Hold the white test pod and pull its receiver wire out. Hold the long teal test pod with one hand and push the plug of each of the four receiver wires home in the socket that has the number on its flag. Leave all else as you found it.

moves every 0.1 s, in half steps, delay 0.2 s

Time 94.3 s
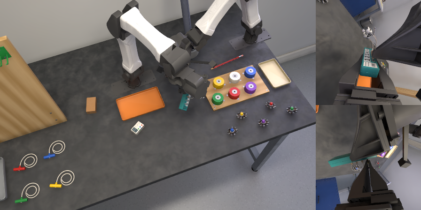C560 R519726396551582527533452582003 L512729392483536408442421480029

R416522565531500542500 L567432470477464511500
R403524577537500551500 L580424466476458512500
R391522588542500557500 L592418463473454512500
R390522590541500558500 L595416463
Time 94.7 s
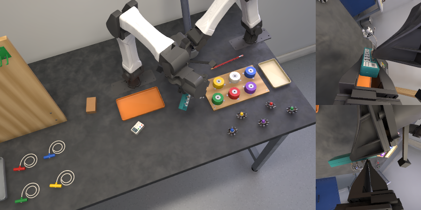C560 R519726396551582526533453582003 L512729392483535408443421480029

L593416462473454512500
hold
L593414462471452513500
hold
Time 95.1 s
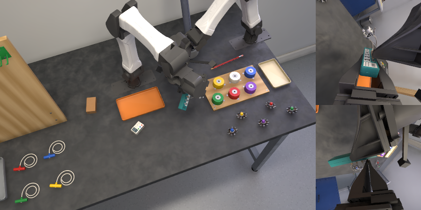C560 R518726397551582526533453582003 L512729392483536408442421480029

hold
R406522575537500551500 L580422466474460510500
R422520563530500541500 L565434470478466509500
R439518552524500532500 L550446475483474508500
R453518538518500525500 L537460481487480507500
R467514526512500519500 L527474488490486504500
R477510516508500512500 L520486492494490500500
R478508512507502510500 L520492495497490500500
R477508516 L523496495
R472508520509500513500 L527492491496488498500
R471508525509500516500 L529484487493486498500
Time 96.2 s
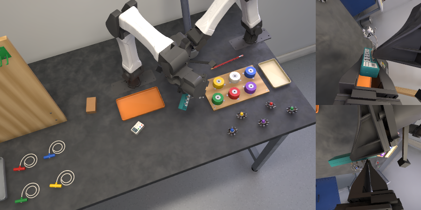C560 R519725396553581525532453582003 L511730393482536409442421480029

R461510531515500522500 L536472483490482501500
R448516538520500528500 L546458479486476505500
R435518553524500535500 L559444472480470508500
R421520568531500542500 L570428467476464509500
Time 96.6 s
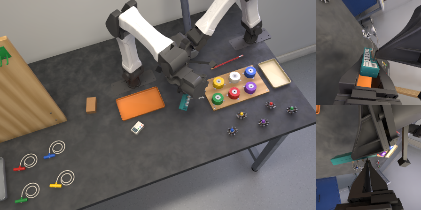C560 R518726396552582526533453582003 L512731393483537409441422479029

R407522576537500551500 L580416463471458513500
R395522584542500557500 L590406459470452515500
R395522587543500558500 L593404459
L592404461468452516500
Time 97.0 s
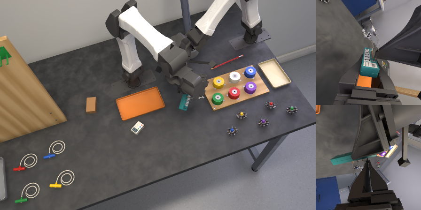C560 R518726397551582526533453582003 L512730392483537408441422479029

R395522587
hold
hold
R411520575537498548500 L576412464473460515500
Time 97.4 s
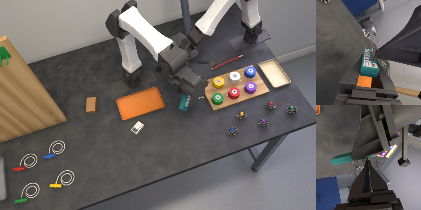C560 R518726397551582526534453582003 L513731392484537409441422479029

R427520563530500541500 L560422468474466513500
R443518551524500532500 L545432472478474512500
R459516535519500523500 L529440478481482512500
R474514525512500516500 L515446483484488512500
R487510518508498509500 L503450486487494512500
R490510515507500507500 L500450489487494512500
